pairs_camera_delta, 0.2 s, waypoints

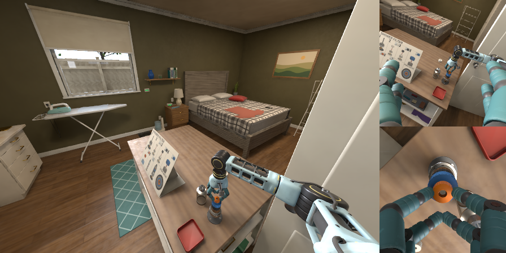R 134 343 633, 0 91 42, -100 -2 4, 21, tips 19 -18 130, 19 19 131, -19 5 126, -19 -6 126. L -305 73 170, 61 -7 79, 79 -2 -61, 112, tips 19 66 131, 19 -66 131, -19 -66 131, -19 66 131. Base. Camera 1518, 0 -91 -42

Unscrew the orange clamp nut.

R: position x=-10 y=+0 z=-3 rotation rx=-0.1 ry=-32.7 rz=-15.0 grip=-15 thumb thumb_x=+0 thumb_y=+16 thumb_z=-6 index index_x=+0 index_y=-25 index_z=-11 middle middle_x=+0 middle_y=-10 middle_z=-5 ring ring_x=+0 ring_y=+10 ring_z=-5 | L: position x=+0 y=+0 z=+0 rotation rx=+0.1 ry=+0.0 rz=+0.0 | base forward=+0 left=+0 turn_left=+0.0
